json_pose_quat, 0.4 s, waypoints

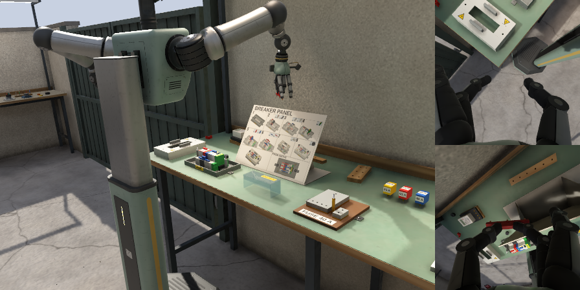R 640 -182 325, 2 9 -100, -53 -85 -9, 17, tips 0 -18 143, 23 78 145, 0 16 145, -23 84 143. L 125 458 235, 26 -40 -88, -86 -52 -2, 58, tips 0 39 145, 23 -103 129, 0 -37 147, -23 -103 129. Base. Camera -759 -1220 603, 65 70 -29, 72 -69 -6
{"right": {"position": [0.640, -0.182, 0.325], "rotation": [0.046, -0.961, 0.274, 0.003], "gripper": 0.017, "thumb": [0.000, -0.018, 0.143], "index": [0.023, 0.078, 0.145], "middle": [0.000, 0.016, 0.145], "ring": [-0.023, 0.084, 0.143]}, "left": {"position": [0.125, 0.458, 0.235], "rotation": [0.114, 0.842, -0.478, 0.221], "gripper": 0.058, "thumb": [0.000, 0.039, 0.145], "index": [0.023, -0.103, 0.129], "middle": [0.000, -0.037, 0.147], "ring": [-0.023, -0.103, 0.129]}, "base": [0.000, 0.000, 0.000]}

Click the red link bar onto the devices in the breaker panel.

{"right": {"position": [0.589, -0.104, 0.405], "rotation": [0.090, -0.875, 0.476, 0.005], "gripper": 0.002, "thumb": [0.000, 0.011, 0.127], "middle": [0.000, -0.028, 0.114], "ring": [-0.023, 0.089, 0.140]}, "left": {"position": [0.126, 0.458, 0.236], "gripper": 0.059, "index": [0.023, -0.102, 0.129], "ring": [-0.023, -0.103, 0.130]}}
